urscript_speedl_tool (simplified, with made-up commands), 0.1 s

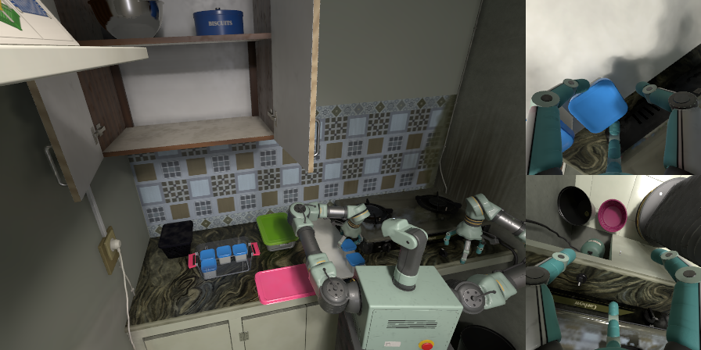R 838 851 927, 0 100 0, -100 0 4, 118, tips 0 -67 147, 58 34 146, -58 34 146. L 388 927 1118, -8 94 33, -21 -34 92, 78, tips 0 45 146, 42 -22 146, -43 -22 146. Base. Camera 1864, -2 43 90, 100 4 0

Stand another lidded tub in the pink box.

right: speedl(in_tool([0.000, 0.000, 0.000, 0.00, 0.00, 0.00]), a=5)
right: rq_move(44)
right: set_thumb([0.000, 0.000, 0.000])
right: set_index([0.000, 0.000, 0.000])
right: set_middle([0.000, 0.000, 0.000])
left: speedl(in_tool([0.005, 0.070, -0.197, 0.00, 0.00, 0.00]), a=5)
left: rq_move(118)
left: set_thumb([0.000, 0.118, 0.024])
left: set_index([0.160, -0.090, 0.047])
left: set_middle([-0.160, -0.090, 0.047])
set_base([0.000, 0.000, 0.00])
